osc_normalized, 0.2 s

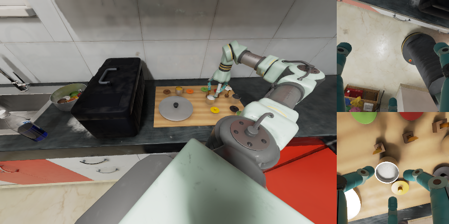R 238 -688 103, 0 0 -100, -100 8 0, 61, tips 0 -43 147, 25 14 147, -38 21 147. L 521 191 436, 0 0 -100, 0 -100 0, 142, tips 0 82 147, 71 -41 147, -71 -41 147. Base. Head -48 48. Camera 77 -61 547, 45 -50 -75, -74 -67 0

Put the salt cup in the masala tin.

[-0.001, -0.010, -0.117, 0.000, 0.000, 0.000, 0.14, 0.000, 0.000, 0.000, 0.000, 0.000, 0.000, 0.000, 0.000, 0.000, 0.000, 0.000, 0.000, 0.000, 0.000, 0.000, -1.00, 0.000, 0.000, 0.000, 0.000, 0.000, 0.000, 0.000, 0.000, 0.000, 0.000, 0.000, 0.000, 0.000, 0.000]
